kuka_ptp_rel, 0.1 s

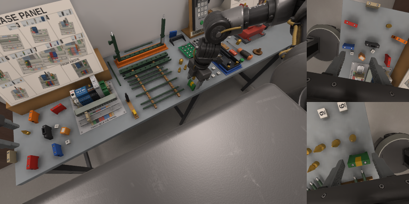R joints 102 60 -126 121 -65 -8 58, 398 -403 837, 0 0 -100, -100 1 0, 64. L joints 120 49 -119 133 -73 11 81, 400 320 975, -1 0 -100, 100 0 -1, 57. Torso joints 712. Base. Camera 109 -29 1390, 43 -21 -88, -44 -90 0

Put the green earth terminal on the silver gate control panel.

R: PTP_REL {A1 -0.52, A2 0.03, A3 0.28, A4 -0.17, A5 0.05, A6 -0.22, A7 -0.16}
L: PTP_REL {A1 -0.01, A2 -0.05, A3 0.01, A4 -0.04, A5 0.00, A6 0.02, A7 0.01}
